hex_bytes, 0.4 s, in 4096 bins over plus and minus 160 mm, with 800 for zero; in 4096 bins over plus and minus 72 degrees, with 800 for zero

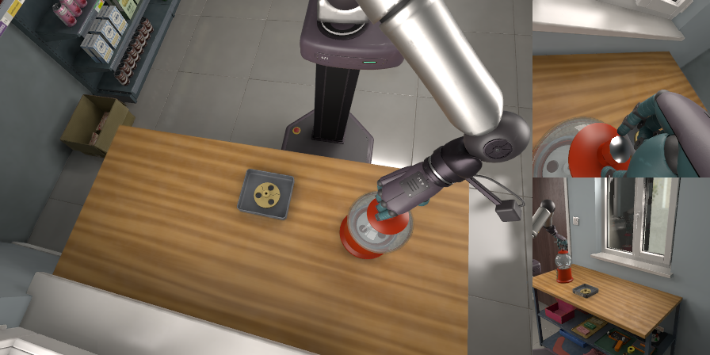R 187 621 143, 0 100 0, -92 0 -39, 25, tips 15 20 124, 15 75 126, 6 44 69, -10 41 61, -21 39 54. Base. Camera 939, -13 93 35, 99 14 0

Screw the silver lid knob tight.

7FC80180A7F88012EED288008448008017A98018007FA8388027F28197FC7FE82D800800800
